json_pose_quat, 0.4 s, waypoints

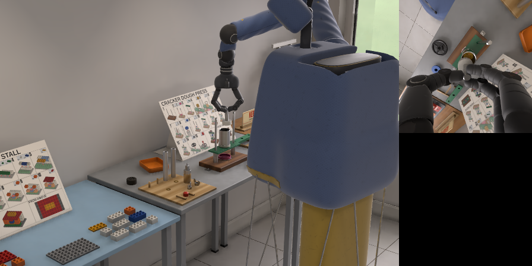R 652 -205 989, -3 0 -100, 73 68 -2, 1, tips 0 -14 158, 15 10 160, -15 8 159. Base. Camera -1339 1729 1815, 71 -63 -32, -66 -75 0
{"arm": {"position": [0.652, -0.205, 0.989], "rotation": [0.013, -0.398, -0.917, 0.005], "gripper": 0.001, "thumb": [0.000, -0.014, 0.158], "index": [0.015, 0.010, 0.160], "middle": [-0.015, 0.008, 0.159]}, "base": [0.000, 0.000, 0.000]}

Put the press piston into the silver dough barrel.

{"arm": {"position": [0.662, -0.208, 0.984], "rotation": [0.007, -0.398, -0.917, 0.005], "gripper": 0.000, "thumb": [0.000, -0.009, 0.155], "index": [0.015, 0.004, 0.157], "middle": [-0.015, 0.005, 0.157]}}
